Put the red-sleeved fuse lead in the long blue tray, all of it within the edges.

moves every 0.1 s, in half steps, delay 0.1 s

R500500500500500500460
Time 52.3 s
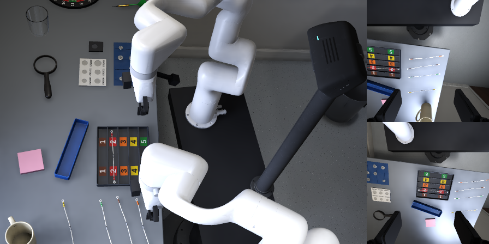C559 R509830455500600500520500402089e572796534 L519839379500600500519500402089e614792333

R498506497498508497460
R492518493495518494460
R483536488490536487460
R477552483487552483460
R470570478484568477470
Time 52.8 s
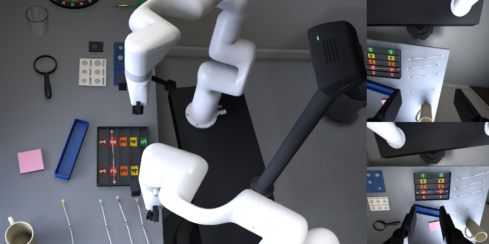C559 R507835453506600495501495400035e573795533 L519839379500600500519500402089e613792333

R468582475479576473500
R465594474478580472500
R464600477478584472500
R469606476478582472500
R471606479478578474500
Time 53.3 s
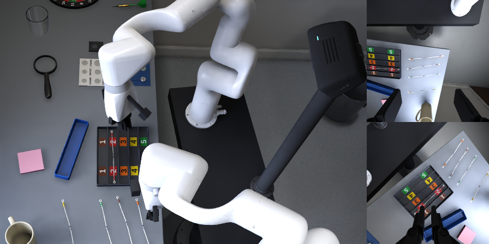C559 R499858446518594470435488425012e573794529 L519839379500600500519500402089e614792333

R474602482480572478500
R479598483482564481500
R483586488485556484500
R487574493487546487500
R489556493491534492500
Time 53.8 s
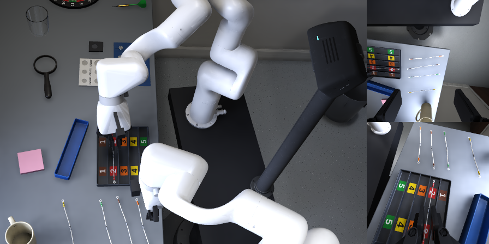C559 R493882442511585448404497474012e571792524 L519839379500600500519500402089e614792333

R494542495494522495500
R498524497496514498500e490500500
R500516500497506500500
hold
hold
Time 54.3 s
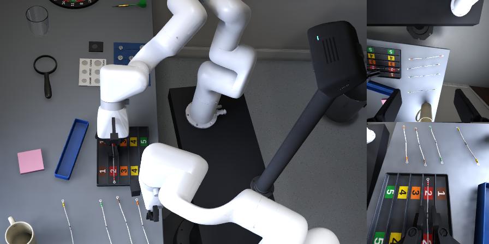C559 R491890441507582443401500488012e568792522 L519839379500600500519500402089e614792333

hold
R499512498500504500500
R499524498500508500500
R500532500
R498528501
R500526500
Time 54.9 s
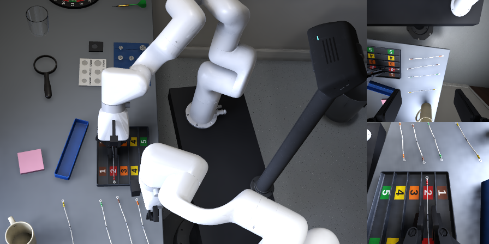C559 R491894441505582443400500492012e567792519 L519839379500600500519500402089e614792333

R500518500
hold
hold
hold
R500500500500500500488
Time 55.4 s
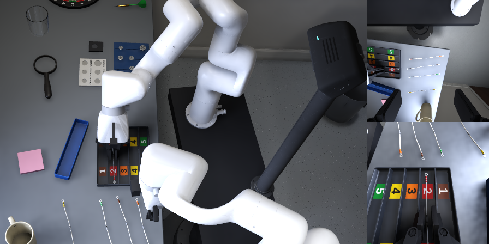C559 R491898441505582443400500492012e565791516 L519839379500600500519500402089e614792333

hold
hold
hold
hold
hold
R500486500
